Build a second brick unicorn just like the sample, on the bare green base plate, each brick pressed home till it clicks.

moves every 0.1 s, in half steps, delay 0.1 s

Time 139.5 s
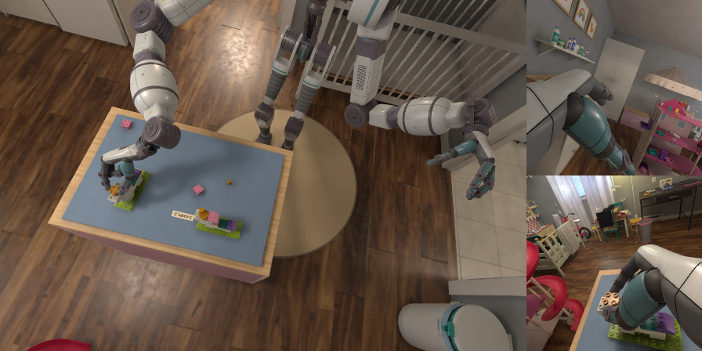C566 R410720334479571433405501531012t524535653i526580655m509556579e427678473 L670671334427544447464541584119t521513652i530370654m506370654e645741442

R498524498
R498526498
hold
hold
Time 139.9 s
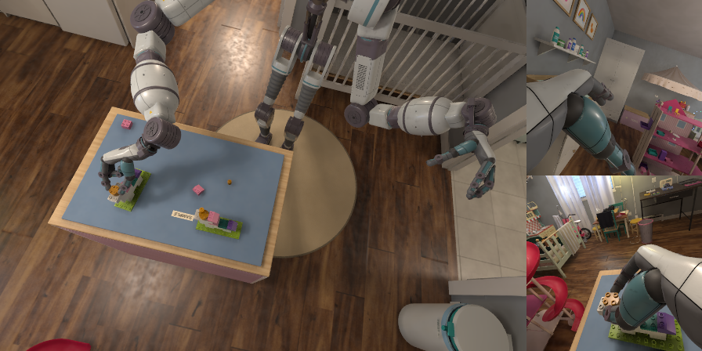C566 R410720334479571432405501531012t524535653i525580654m509556579e427679473 L670671334427544447464541584119t521513652i530370654m506370654e645741442

R500512498t500515496i501485496e498496498
R500502500502500500500t499500500i500499500e496492498
R500500500t500499500i500501500
R500500500
Rt500500499
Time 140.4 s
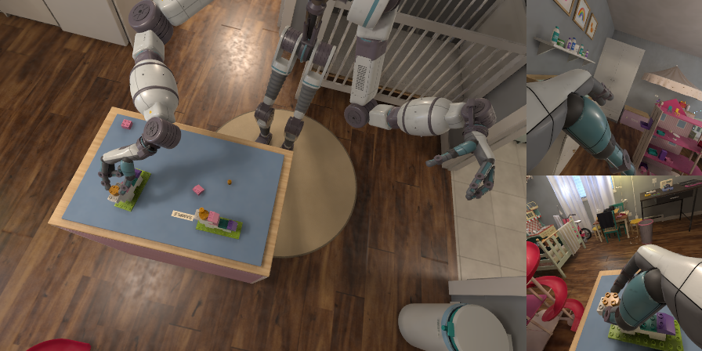C566 R410720334479571433405501531015t524533653i524581655m509556579e427678473 L669671334427544447464541584119t521513652i530370654m506370654e645741442

R500498500t500499500i500501500
R500488500t500496500i500504500m500500501
R500476500t499491500i498510499m500499506
R502462500500502500500t498489501i497511500m500500507
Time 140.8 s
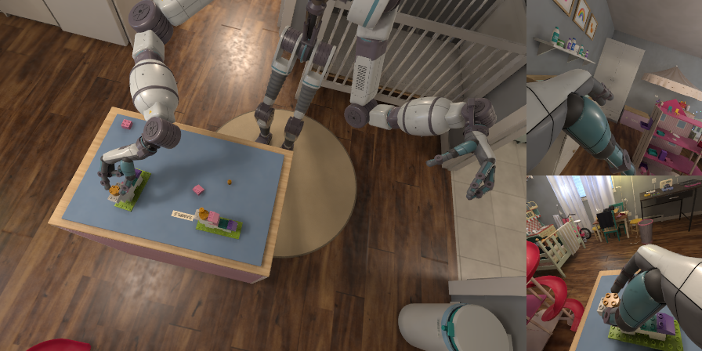C566 R410718334479571433405501531020t524530653i524585655m509555580e426677473 L669671334427544447464541584119t521513652i530370654m506370654e645741442

R512456501502502498500t498492500i498509500m500500507
R545466506510508495500i499504500m500500507e507484473
R579484510520514494500t499499500m500499506e521490452
R606504512527518491500e538502434
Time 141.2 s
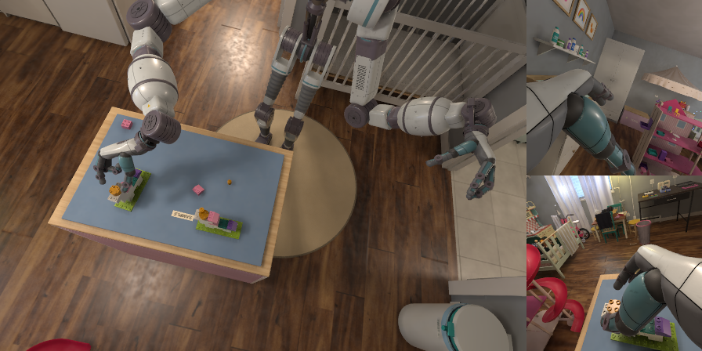C566 R413711335478573435406502533034t522521653i522595655m509555589e426675471 L669671334427544447464541584119t521513652i530370654m506370654e645741442

R614516511529520489500e549510427
R616520513529520487500e557512424
R612524513529520485500e561514428
R598526513525518488500e548498435
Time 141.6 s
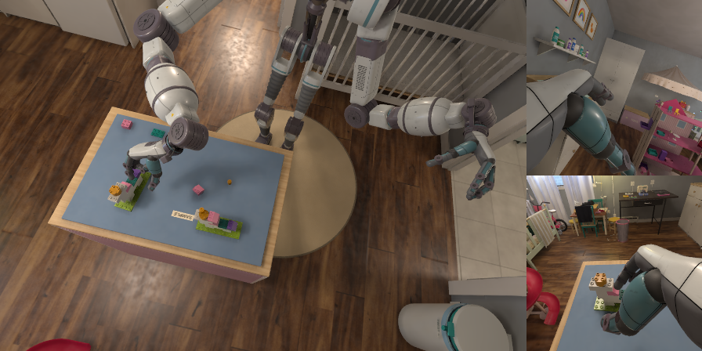C566 R437713339477586454411501546034t521520653i522595654m509554592e438677455 L669671334427544447464541584119t521513652i530370654m506370654e645741442

R581526510521514488500e520446440
R569524509519512490500e505408443
R575526511521514488500e516398436
R590538513523518484500e536420432
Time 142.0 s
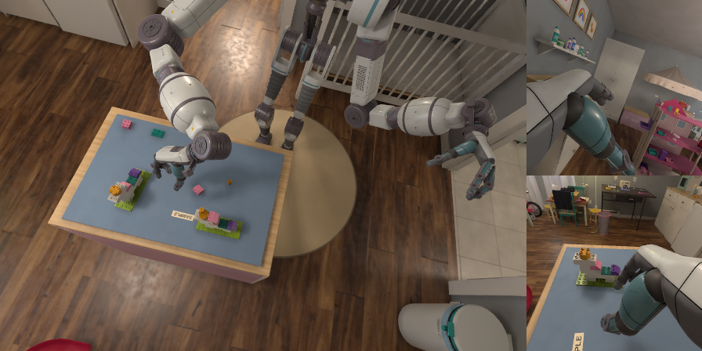C566 R454719342480593469416500555034t521520653i522595654m509554592e442663443 L669671334427544447464541584119t521513652i530370654m506370654e645741442

R588544512521518484500e542450440
R573544509519514486500e542478454
R547544508513508489500e531502471
R524534504507504493500e521510486
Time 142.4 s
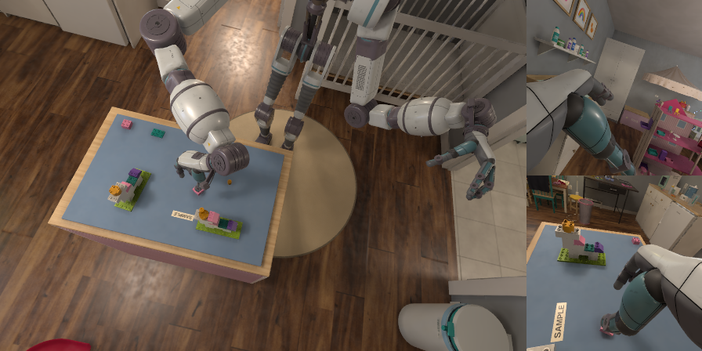C566 R471728345486598483423499563034t521520653i522595654m509554592e450657433 L670672334427544447464541584119t521513652i530370654m506370654e645741442

R510524503504502496500
R504510502
hold
hold
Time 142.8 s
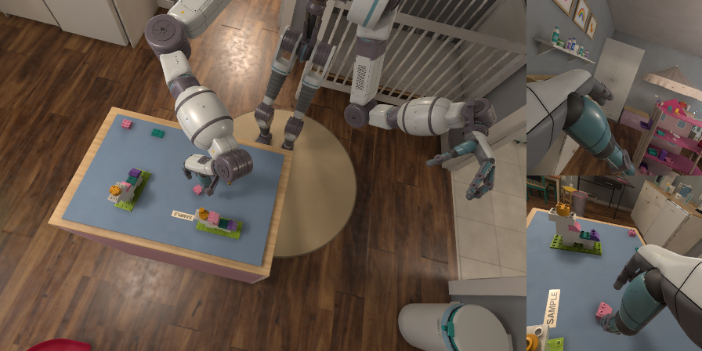C566 R473731345488598486424500565034t521520653i522595654m509554592e451658433 L669671334427544447464541584119t521513652i530370654m506370654e645741442

hold
hold
hold
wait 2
R498520498t500504500i500498500
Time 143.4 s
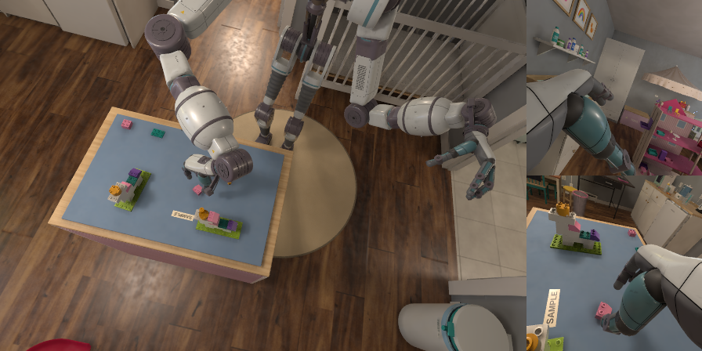C566 R473731345488598486424500564034t521520653i522595654m509554592e451659433 L669671334427544447464541584119t521513652i530370654m506370654e645741442

R495538494t500506500i500496500
R495552492502498498500i500496500
R497550490502498498500t500501500i500499500
R497542492t500507499i501494499m500500499e514514495
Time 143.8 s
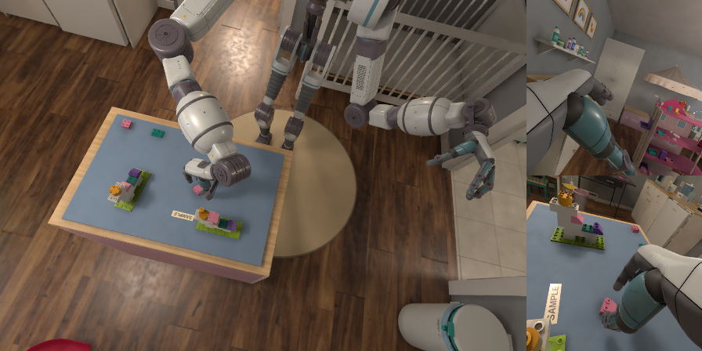C566 R472740344489598487423500564027t522525653i522592654m509554592e454663432 L669671334427544447464541584119t521513652i530370654m506370654e645741442

R498532496t500501500i500499500m500500501e508508495
R498514496t500502500i500498500m500500501
R500508500t500508498i501492499m500500498
R500500500t500498500i500500501m500501500
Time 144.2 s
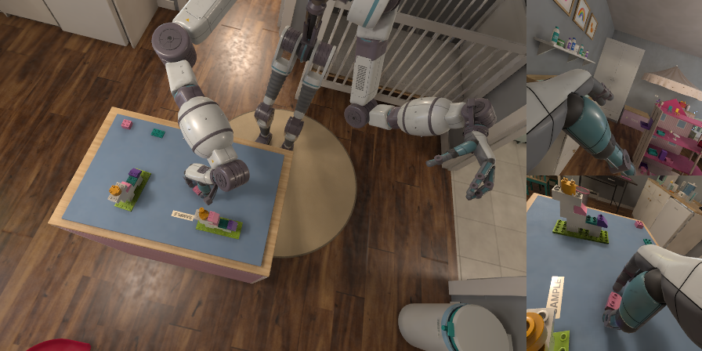C566 R472744343489599487423500564020t522530653i522587654m509554592e455664432 L669671334427544447464541584119t521513652i530370654m506370654e645741442

hold
Rt500497501i500502501
Rt500503501i501495500
Rt500505500i501493500
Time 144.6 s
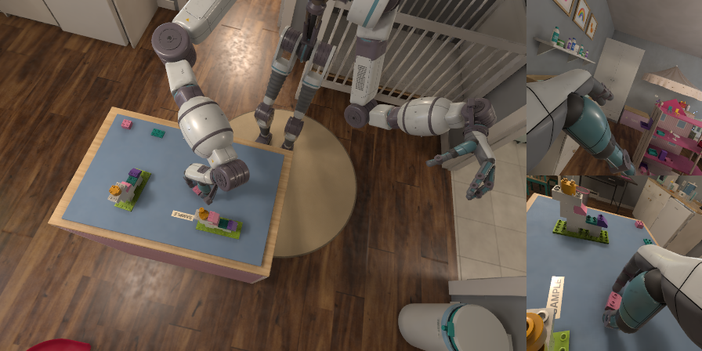C566 R472744343489598487423500564021t522529653i523587655m509555593e455664432 L669671334427544447464541584119t521513652i530370654m506370654e645741442

Rt500505500i500494500
Rt500505500i500494500
Rt500501500i500499500
Rt500503499i501495499
Rt500508498i501491498m500499496
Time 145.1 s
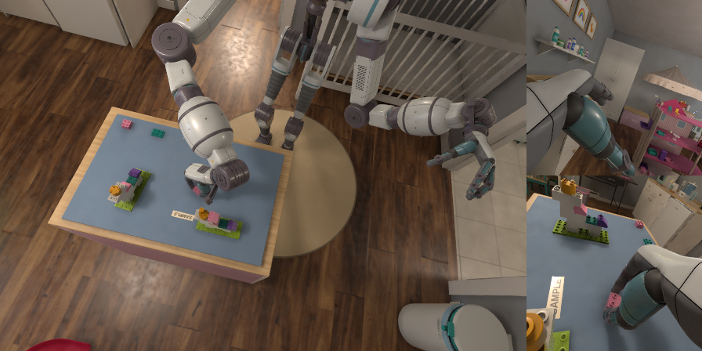C566 R472744343489598487423500564016t522532654i523582655m509555593e455664432 L669671334427544447464541584119t521513652i530370654m506370654e645741442

Rt501512497i502488496
Rm500500496
Rt501513497i502488497m500500496
Rm500500496
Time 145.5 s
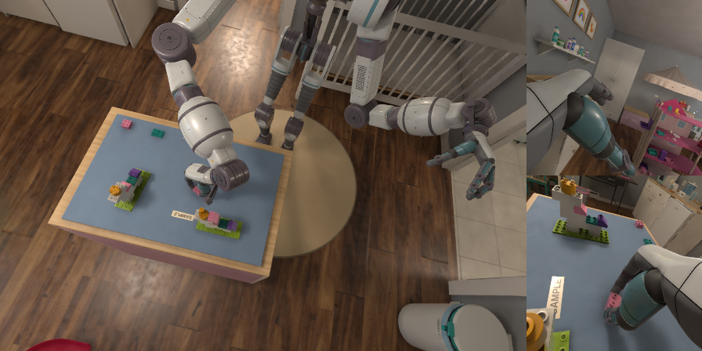C566 R472744343489598487423500564013t521533653i523580654m509554589e455664432 L669671334427544447464541584119t521513652i530370654m506370654e645741442

Rm500500496
R500494500
R500482500m500500496
R490466499500498500500
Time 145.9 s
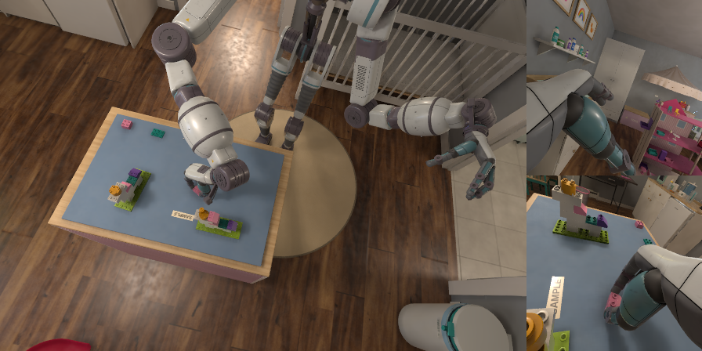C566 R472744343489598487423500564013t521534653i523580655m509555584e455664432 L669671334427544447464541584119t521513652i530370654m506370654e645741442

R478454500500496500500m500500497
R454444498500492500500t502512497m500501498
R431438497500488500500e456452522
R413438496500484500500e451448529
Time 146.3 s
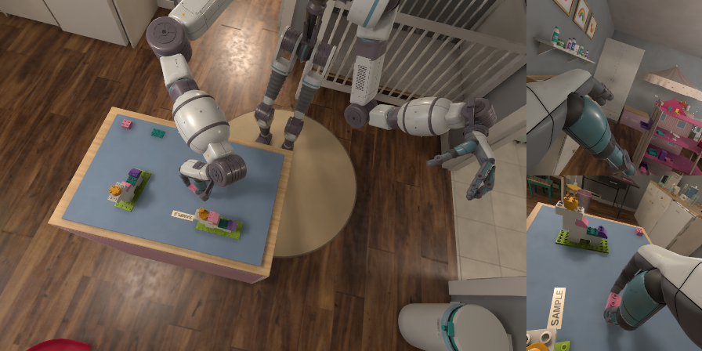C566 R466734343489598486420500561014t521534653i523580655m509555580e448657435 L670671334427544447464541584119t521513652i530370654m506370654e645741442

R409442497500482500500e451450533
R407448497500482500500e453458535
R403450495500484502500e455460536
R403452495500482502500e457462536
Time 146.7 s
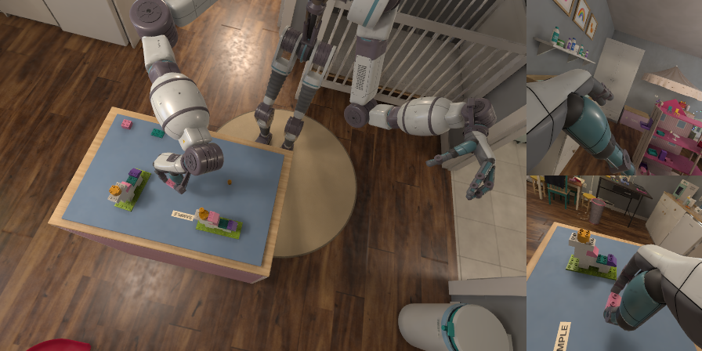C566 R447723342491598485414500550014t522534653i523580655m509555579e438648442 L669671334427544447464541584119t521513652i530370654m506370654e645741442

R403454495500482500500e459464538
R401458498500482500500e461468538
R399462498498482502500e465472538
R409470497498484502500e471478535
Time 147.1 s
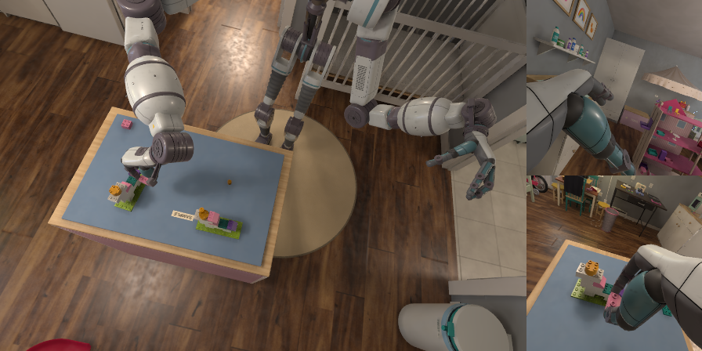C566 R427714341493599484408500539014t522534653i523580655m509555579e431641449 L669671334427544447464541584119t521513652i530370654m506370654e645741442

R423478495498486500500e479484528
R445494497500488500500e486494519
R462504498e491500513
R482506498498496502500
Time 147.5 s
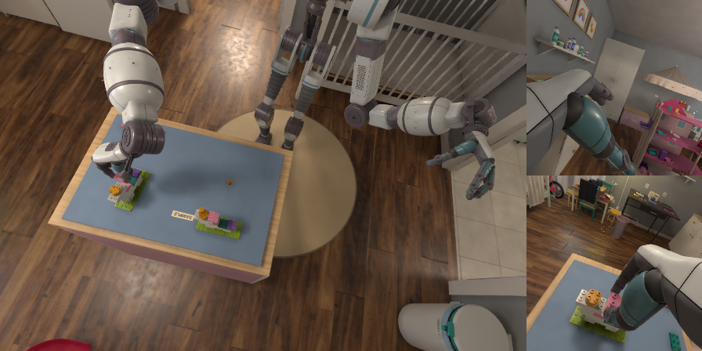C566 R413710340494598484405500530014t522534653i523580655m509555579e428639453 L669671334427544447464541584119t521513652i530370654m506370654e645741442

hold
hold
hold
hold
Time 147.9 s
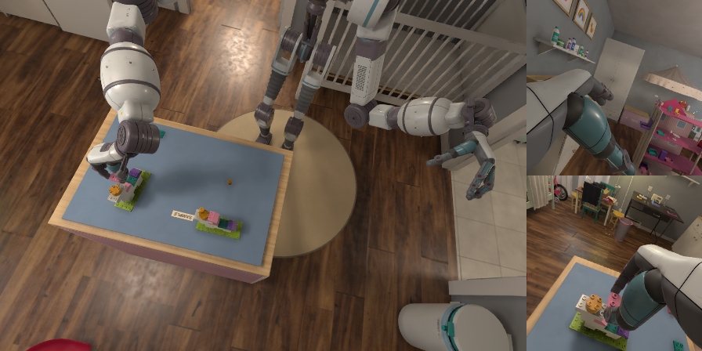C566 R411711339494598483404499529014t522534653i523580655m509555579e427639453 L669671334427544447464541584119t521513652i530370654m506370654e645741442

R500502500
R500504498
R502508496500502500500
R501510494500504500500
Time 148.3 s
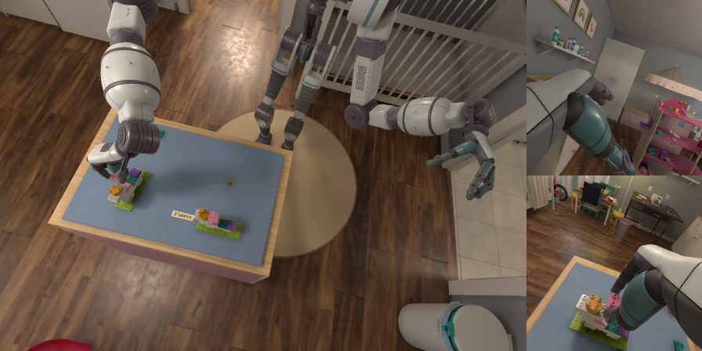C566 R411712339494598483404499529014t522534653i523580655m509555579e427639453 L669671334427544447464541584119t521513652i530370654m506370654e645741442

R501510494500504500500
R501512494
R500518498500502500500
R500522500
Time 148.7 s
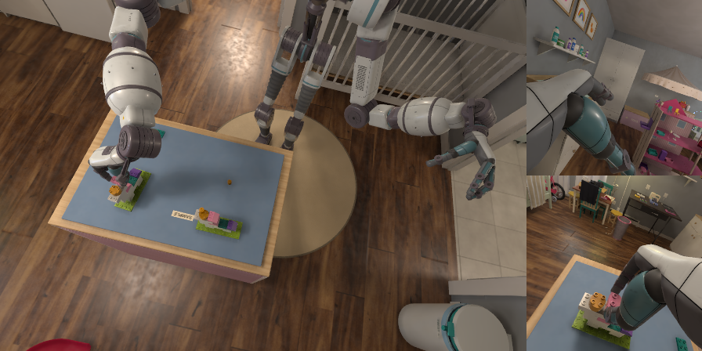C566 R412714338493598483405499531014t522534653i523580655m509555579e429641451 L669671334427544447464541584119t521513652i530370654m506370654e645741442

R500522500
R500518498
R500512498
R500508498
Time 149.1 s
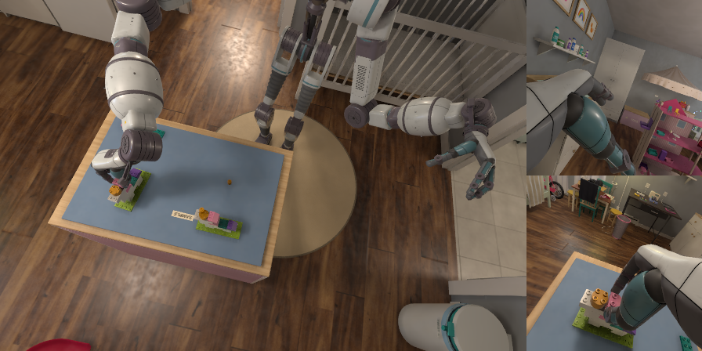C566 R411718338493598483405499532014t522534653i523580655m509555579e430643451 L669671334427544447464541584119t521513652i530370654m506370654e645741442

R500508500
R500508500
hold
hold
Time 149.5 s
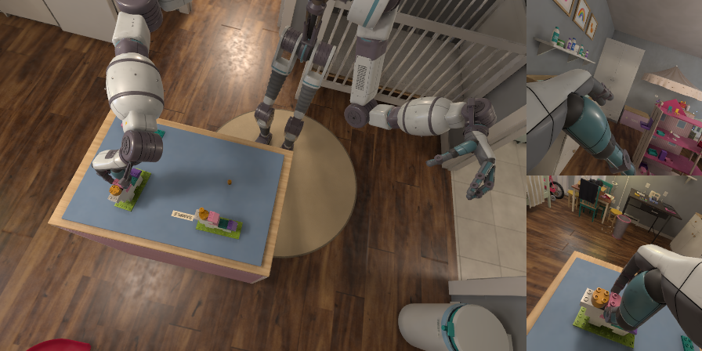C566 R412719338493598483405499532014t522534653i523580655m509555579e430644451 L670671334427544447464541584119t521513652i530370654m506370654e645741442

R500510500
R500512500t503519495i503480494
R500514500t504528492i505471490
R500518500t504529491i505471489
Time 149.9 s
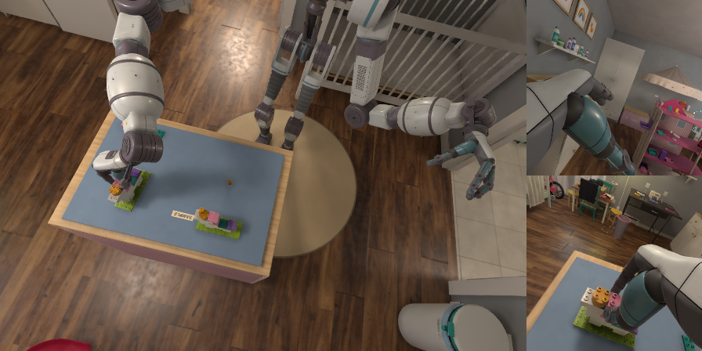C566 R411719338493598483405499532013t522534653i524580655m509555579e430644451 L669671334427544447464541584119t521513652i530370654m506370654e645741442

R500520498
R500524498e504502496
R500526496i503471489m500500499
Rt501528491
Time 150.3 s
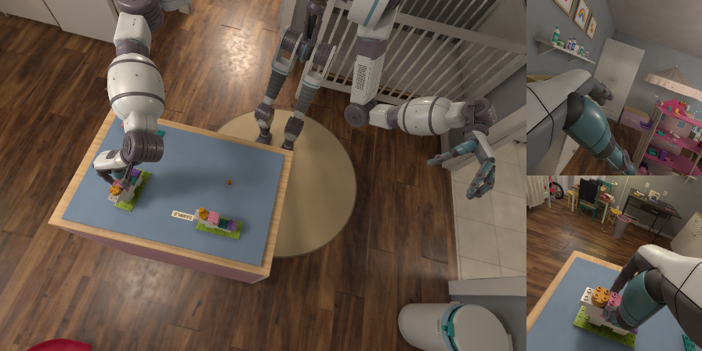C566 R412720338493598482405499532012t523535653i525580655m509555579e430644450 L670671334427544447464541584119t521513652i530370654m506370654e645741442

R498526498
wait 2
R500514500t502521494i504478493
R500502500500500500500t500507498i501492498
R500500498t500499500i499500500
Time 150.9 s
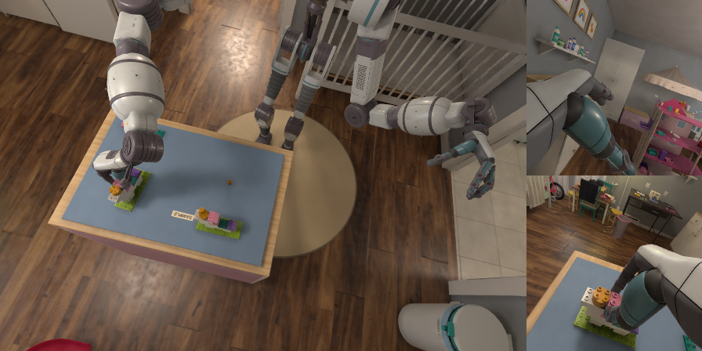C566 R412720338493598482405499532013t522535653i523580655m509555578e430644451 L670672334427544447464541584119t521513652i530370654m506370654e645741442

Ri499500500
R502500500i500501500
R502500500t501500500
R500492500t500498500i500502500
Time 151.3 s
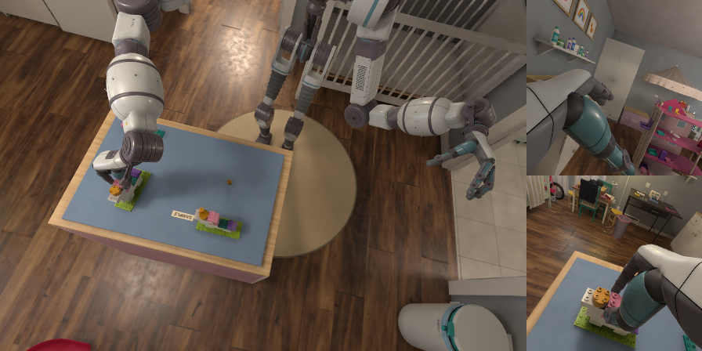C566 R412719338493598482405499532016t521533653i523583655m509555578e430644451 L669671334427544447464541584119t521513652i530370654m506370654e645741442

R500480500t500493500i499507499m500499504
R500462500t500491500i499509499m500500507
R504450502t500494500i499506500m499501509
R521440506502498498500t500498500m499500508e492466505
